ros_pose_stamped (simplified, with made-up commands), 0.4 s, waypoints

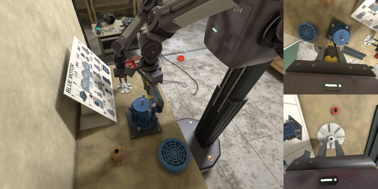R 534 -337 64, 1 0 -100, -100 1 -1, 26. L 454 60 360, 0 0 -100, 31 -95 0, 32. Base. Camera 577 473 821, -14 -65 -75, -97 25 -3
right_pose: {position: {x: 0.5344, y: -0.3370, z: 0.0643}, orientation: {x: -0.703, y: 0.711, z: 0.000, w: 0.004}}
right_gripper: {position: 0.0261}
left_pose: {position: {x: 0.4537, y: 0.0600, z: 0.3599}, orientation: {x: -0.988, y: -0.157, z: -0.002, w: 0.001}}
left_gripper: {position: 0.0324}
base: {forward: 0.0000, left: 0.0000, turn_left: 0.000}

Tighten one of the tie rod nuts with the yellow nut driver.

right_pose: {position: {x: 0.5340, y: -0.3370, z: 0.0645}, orientation: {x: -0.701, y: 0.713, z: 0.002, w: 0.002}}
left_pose: {position: {x: 0.4516, y: 0.0619, z: 0.3651}, orientation: {x: -0.885, y: -0.466, z: -0.004, w: -0.001}}
left_gripper: {position: 0.0000}
base: {forward: 0.0005, left: 0.0002, turn_left: 0.000}
